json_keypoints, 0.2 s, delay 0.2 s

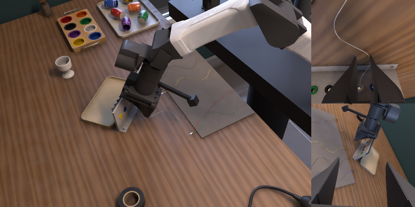R 216 -233 1013, 71 64 -31, 66 -45 60, 75. L 485 -24 823, 32 -28 -90, 69 72 2, 21. Camera 713 549 1547, -27 -61 -75, -86 50 -10
{"right": {"points": [131.6, -309.6, 1050.0, 185.0, -212.1, 984.4, 248.0, -254.4, 1041.5]}, "left": {"points": [445.9, 9.4, 931.3, 498.8, -9.5, 823.3, 470.5, -39.0, 822.3]}}

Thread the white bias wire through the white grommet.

{"right": {"points": [131.6, -309.7, 1050.0, 185.1, -212.3, 984.4, 248.0, -254.7, 1041.6]}, "left": {"points": [444.7, 13.3, 921.7, 498.0, -2.3, 813.4, 473.9, -35.2, 814.0]}}
